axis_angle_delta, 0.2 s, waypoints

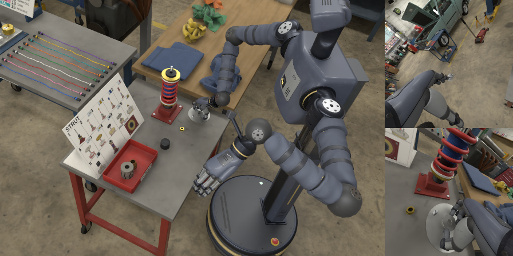R 377 -286 56, 7 5 -100, 53 -85 0, 21, tips 17 21 107, 17 71 108, 6 44 63, -10 42 56, -22 42 51. L 470 429 552, 0 0 -100, -91 -42 0, 96, tips 15 12 123, 21 -106 124, 4 -106 125, -13 -107 122, -28 -104 102. Base. Camera 694 1038 1512, -14 -64 -76, -99 8 11

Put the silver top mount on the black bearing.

right position: 0.2 -0.1 5.3; rotation: 0.01 0.01 1.00 6.8; gripper: 0.7; thumb: 0.1 1.9 -0.7; index: 0.3 -1.9 -1.0; middle: 0.0 0.0 0.0; ring: 0.0 0.0 0.0; little: 0.0 0.0 0.0
left position: 0.0 0.0 0.0
base: 0.0 0.0 0.0
